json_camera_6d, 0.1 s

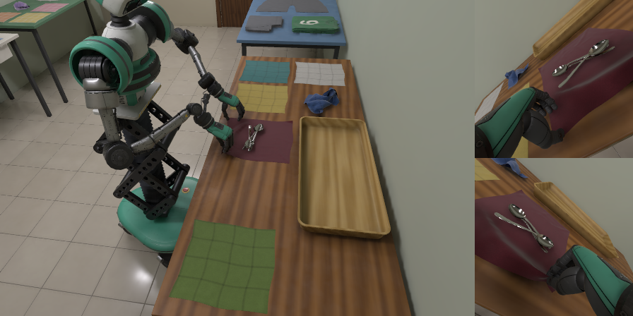R -49 -49 1367, 7 75 66, 99 5 -16, 0, tips 15 40 125, 21 50 126, 4 48 126, -13 47 122, -28 49 109. L -20 -195 1559, 10 75 65, -98 -3 19, 40, tips 14 -19 124, 21 -74 125, 4 -74 125, -12 -75 122, -27 -77 109. Base. Camera 1680, -3 -75 -66
{"right": {"position": [-0.049, -0.049, 1.367], "rotation": [0.154, -0.660, 0.735, 0.985, 0.048, -0.164], "gripper": 0.000, "thumb": [0.015, 0.040, 0.125], "index": [0.021, 0.050, 0.126], "middle": [0.004, 0.048, 0.126], "ring": [-0.013, 0.047, 0.122], "little": [-0.028, 0.049, 0.109]}, "left": {"position": [-0.020, -0.195, 1.559], "rotation": [-0.157, 0.661, -0.734, -0.982, -0.026, 0.187], "gripper": 0.040, "thumb": [0.014, -0.019, 0.124], "index": [0.021, -0.074, 0.125], "middle": [0.004, -0.074, 0.125], "ring": [-0.012, -0.075, 0.122], "little": [-0.027, -0.077, 0.109]}, "base": [0.000, 0.000, 0.000]}

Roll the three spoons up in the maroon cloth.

{"right": {"position": [-0.049, -0.049, 1.367], "rotation": [0.155, -0.660, 0.735, 0.985, 0.048, -0.164], "gripper": 0.000, "thumb": [0.018, 0.063, 0.115], "index": [0.019, 0.036, 0.120], "middle": [0.005, 0.041, 0.122], "ring": [-0.013, 0.047, 0.122], "little": [-0.028, 0.049, 0.109]}, "left": {"position": [-0.019, -0.194, 1.560], "rotation": [-0.157, 0.661, -0.733, -0.982, -0.024, 0.189], "gripper": 0.038, "thumb": [0.015, -0.022, 0.124], "index": [0.021, -0.074, 0.125], "middle": [0.004, -0.074, 0.125], "ring": [-0.012, -0.070, 0.122], "little": [-0.027, -0.072, 0.109]}, "base": [0.000, 0.000, 0.000]}
